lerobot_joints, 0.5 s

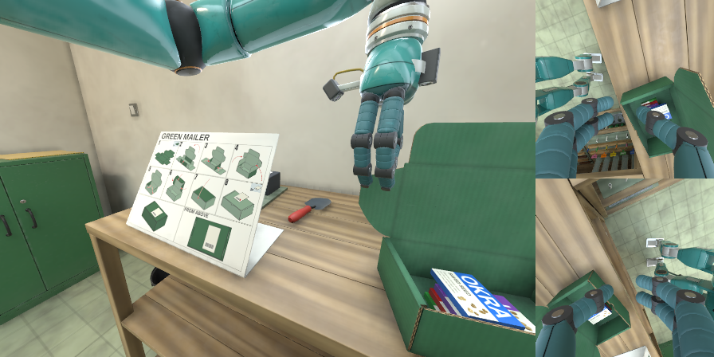R joints 102 69 -82 103 111 -85 -125, 440 -195 225, -8 9 -99, -100 0 9, 27, tips 0 -23 146, 12 22 146, -12 21 146. L joints 90 56 -62 102 101 -95 -113, 439 130 221, -8 -8 -99, 100 1 -8, 28, tips 0 23 146, 12 -22 146, -12 -22 147. Torso joints 478. Base. Head 46 16. Camera 173 67 279, 67 69 -27, 72 -70 0
{"right_j1.pos": 101.6, "right_j2.pos": 68.7, "right_j3.pos": -81.5, "right_j4.pos": 103.3, "right_j5.pos": 110.6, "right_j6.pos": -84.5, "right_j7.pos": -124.6, "right_grip.pos": 22, "right_thumb_x.pos": 0.0, "right_thumb_y.pos": -22.8, "right_thumb_z.pos": 145.6, "right_index_x.pos": 11.5, "right_index_y.pos": 21.7, "right_index_z.pos": 146.3, "right_middle_x.pos": -11.5, "right_middle_y.pos": 21.4, "right_middle_z.pos": 146.2, "left_j1.pos": 89.9, "left_j2.pos": 55.6, "left_j3.pos": -61.9, "left_j4.pos": 101.6, "left_j5.pos": 100.9, "left_j6.pos": -95.4, "left_j7.pos": -112.7, "left_grip.pos": 22, "left_thumb_x.pos": 0.0, "left_thumb_y.pos": 23.0, "left_thumb_z.pos": 145.6, "left_index_x.pos": 11.5, "left_index_y.pos": -21.8, "left_index_z.pos": 146.5, "left_middle_x.pos": -11.5, "left_middle_y.pos": -21.6, "left_middle_z.pos": 146.7, "t1.pos": 477.8, "forward.pos": 0.0, "left.pos": 0.0, "turn_left.pos": 0.0, "pan.pos": 45.8, "tilt.pos": 15.7}

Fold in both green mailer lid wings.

{"right_j1.pos": 101.7, "right_j2.pos": 68.7, "right_j3.pos": -81.5, "right_j4.pos": 103.4, "right_j5.pos": 110.5, "right_j6.pos": -84.5, "right_j7.pos": -124.5, "right_grip.pos": 22, "right_thumb_x.pos": 0.0, "right_thumb_y.pos": -22.6, "right_thumb_z.pos": 145.2, "right_index_x.pos": 11.5, "right_index_y.pos": 22.0, "right_index_z.pos": 146.2, "right_middle_x.pos": -11.5, "right_middle_y.pos": 22.1, "right_middle_z.pos": 146.1, "left_j1.pos": 89.8, "left_j2.pos": 55.7, "left_j3.pos": -61.9, "left_j4.pos": 101.6, "left_j5.pos": 100.9, "left_j6.pos": -95.4, "left_j7.pos": -112.8, "left_grip.pos": 22, "left_thumb_x.pos": 0.0, "left_thumb_y.pos": 23.1, "left_thumb_z.pos": 145.1, "left_index_x.pos": 11.5, "left_index_y.pos": -22.1, "left_index_z.pos": 146.5, "left_middle_x.pos": -11.5, "left_middle_y.pos": -22.0, "left_middle_z.pos": 146.8, "t1.pos": 477.9, "forward.pos": 23.3, "left.pos": -83.5, "turn_left.pos": 10.6, "pan.pos": 45.8, "tilt.pos": 15.8}
